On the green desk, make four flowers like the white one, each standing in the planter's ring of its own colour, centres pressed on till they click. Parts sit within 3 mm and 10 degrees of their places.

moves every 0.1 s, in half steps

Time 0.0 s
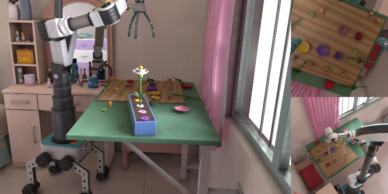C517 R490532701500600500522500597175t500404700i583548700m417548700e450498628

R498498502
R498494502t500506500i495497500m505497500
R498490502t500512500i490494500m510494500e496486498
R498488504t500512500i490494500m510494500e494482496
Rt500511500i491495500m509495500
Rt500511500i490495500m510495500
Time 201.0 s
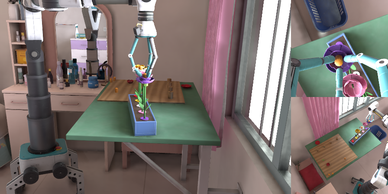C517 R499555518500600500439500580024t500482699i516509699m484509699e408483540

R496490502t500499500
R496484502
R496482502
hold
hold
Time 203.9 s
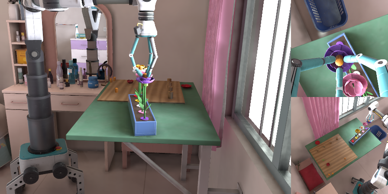C517 R500555518500600500439500580021t500483700i515509700m485509700e408483540

hold
hold
hold
hold
hold
R496494502
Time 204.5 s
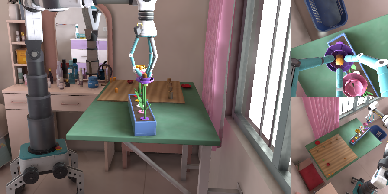C517 R500555518500600500439500580026t500481700i517510700m483510700e408483540

R496490502
R496486504
R496482504
hold
hold
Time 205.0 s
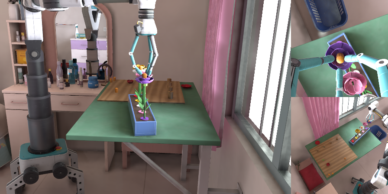C517 R500553518500600500439500580026t500481700i517510700m483510700e408483540

hold
hold
R492504497
R489512493t500503500i498499500m503499500
R489512493t500504498i495497498m505497498
R494508498t500502500i498499500m502499500
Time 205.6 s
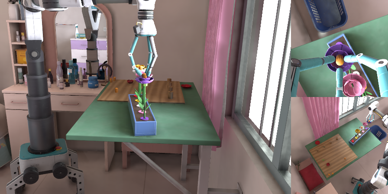C517 R499555517500600500439500580021t500483699i515509699m485509699e408483540

R498500504
R500498506
hold
hold
hold
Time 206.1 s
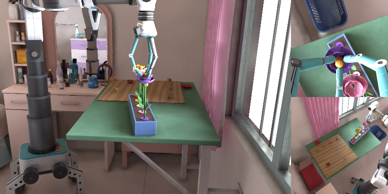C517 R499555517500600500439500580021t500483700i514509700m485509700e408484540

hold
hold
hold
hold
hold
R498496504
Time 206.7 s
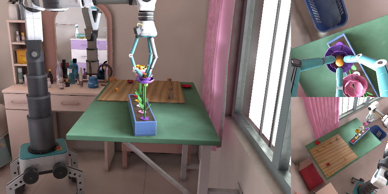C517 R499555517500600500439500580021t500483700i514509700m485509700e408484540

R499496508
hold
R498498506t500498500i502501500m498501500
hold
Rt500498500
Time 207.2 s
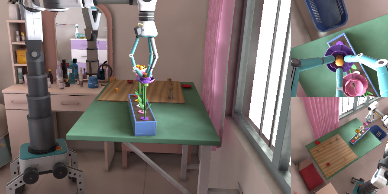C517 R500555518500600500439500579025t500481700i516509700m484510700e408484540

R496496502
hold
hold
hold
R496494502
R496490502
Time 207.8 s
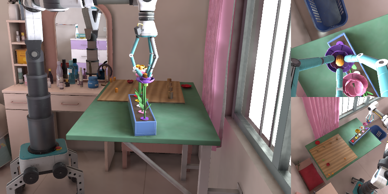C517 R500555518500600500439500580025t500481700i516510700m483510700e408484540

R496486502
R496482502
R496484502
hold
hold
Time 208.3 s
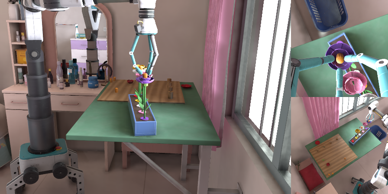C517 R500553518500600500439500580025t500481700i516510700m483510700e408483541

hold
hold
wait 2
R494498502
hold
hold
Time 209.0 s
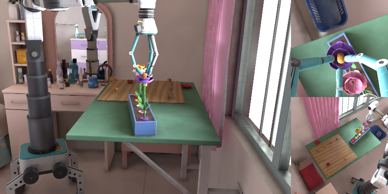C517 R500553518500600500439500579025t500481700i516510700m483510700e408483540

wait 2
R492504499
R488512495498500502500t500503500i498499500m502499500
Rt500505499i494496498m505497498
R494506498t500502500i498499500m502499500
R500500504
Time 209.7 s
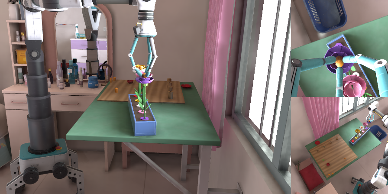C517 R499555517499600500439500580018t500484699i513507699m486508699e408484540

hold
hold
hold
hold
hold
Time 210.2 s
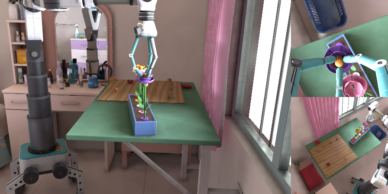C517 R499555517499600500439500580020t500484700i514508700m486509700e409484541

hold
hold
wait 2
Rt500497500i503501500m498501500
hold
Rm498501500
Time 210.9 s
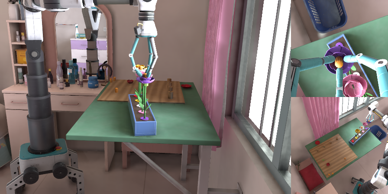C517 R499555517499600500439500579023t500482700i515509700m485509700e409484541

Ri501501500
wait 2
R496496502
R496492502
R496488502
R496484502
R496484502
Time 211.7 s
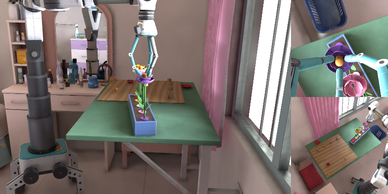C517 R499554517499600500439500580026t500481700i517510700m483510700e409484541

R496486502
hold
hold
hold
hold
Rt500505500i495497500m504497500
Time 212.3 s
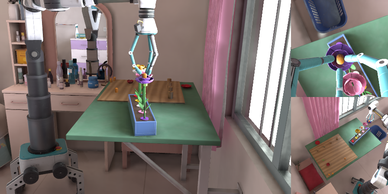C517 R499553517499600500439500580026t500481700i517510700m484510700e409483541

R494498500
R492498501t500505500i495497500m504497500
R490498499t500503499i496498499m504498499
Rt500507498i491495497m509495497
Rt500502499i497498499m503499499
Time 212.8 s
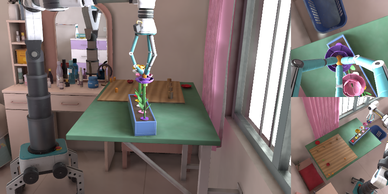C517 R499553517499600500439500579005t500490698i507504698m492504698e408483540

Rt500504499i494496498m505497498
R496498502t500497502i505503502m496503502
R496500502m496502502
Rm495503502
R496500502t500499500m498501500
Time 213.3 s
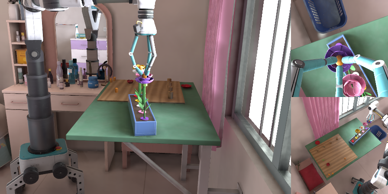C517 R499554517499600500439500580013t500488700i511506700m489507699e408483540

R496500502
Rm501500500
R496500502
R496500502
Ri499500500
R496502502
hold
R496496502i499499499
R496496502
Rm500499500
Rt500501500
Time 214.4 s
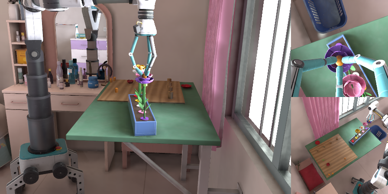C517 R499554517499600500439500579012t500488699i511506699m489506699e408484540

hold
Ri499500500m501500500
Rt500501499
hold
R498498504
R500498506
R501498508
R501498508
hold
Ri499499500
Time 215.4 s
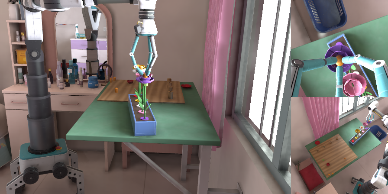C517 R499554518499600500439500579012t500488699i511506699m489506699e409484541

hold
Rt500500501
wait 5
R496496502i498500500m501499500
hold
Rt500501499
R496496502
Ri499499500
R496494502
hold
hold
Rm501500500
R496494502t500499501i501500500m500501500
hold
hold
